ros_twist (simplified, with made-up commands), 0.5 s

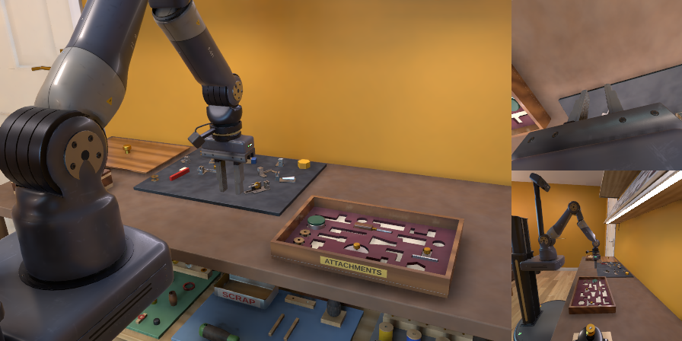R 494 -15 64, 0 0 -100, 2 100 0, 31. Base. Camera -373 -537 515, 82 43 -38, 45 -89 -6

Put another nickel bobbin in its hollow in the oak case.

twist: {linear: {x: 0.072, y: 0.262, z: -0.001}, angular: {x: 0.00, y: 0.00, z: 0.00}}
gripper: {position: 0.031}
cmd_vel: {linear: {x: 0.000, y: 0.000}, angular: {z: 0.000}}
